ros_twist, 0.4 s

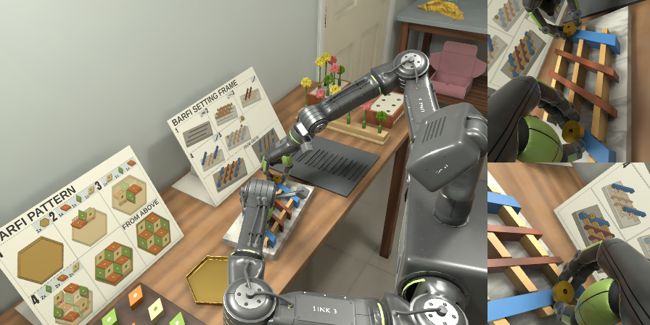R 460 -303 70, -1 0 -100, 98 22 -1, 18, tips 14 31 124, 24 66 125, 5 63 124, -10 41 57, -22 41 51. L 445 -100 70, 1 0 -100, -41 91 0, 19, tips 16 -29 124, 24 -64 126, 6 -63 125, -10 -42 57, -22 -41 51. Base. Camera 157 746 932, 29 -75 -59, -95 -32 -7

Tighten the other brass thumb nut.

right_twist: {linear: {x: -0.002, y: 0.003, z: 0.002}, angular: {x: 0.00, y: 0.01, z: -1.41}}
right_gripper: {position: 0.003}
right_thumb: {thumb_x: 0.000, thumb_y: 0.000, thumb_z: 0.000}
right_index: {index_x: 0.000, index_y: 0.000, index_z: 0.000}
right_middle: {middle_x: 0.000, middle_y: 0.000, middle_z: 0.000}
right_ring: {ring_x: 0.001, ring_y: 0.004, ring_z: -0.002}
right_little: {little_x: 0.000, little_y: 0.000, little_z: 0.000}
left_twist: {linear: {x: 0.002, y: -0.003, z: -0.003}, angular: {x: -0.01, y: 0.01, z: -1.42}}
left_gripper: {position: 0.004}
left_thumb: {thumb_x: -0.004, thumb_y: -0.001, thumb_z: 0.000}
left_index: {index_x: 0.000, index_y: 0.000, index_z: 0.000}
left_middle: {middle_x: 0.000, middle_y: 0.000, middle_z: 0.000}
left_ring: {ring_x: 0.000, ring_y: 0.000, ring_z: 0.000}
left_little: {little_x: 0.000, little_y: 0.000, little_z: 0.000}
cmd_vel: {linear: {x: 0.000, y: 0.000}, angular: {z: 0.000}}
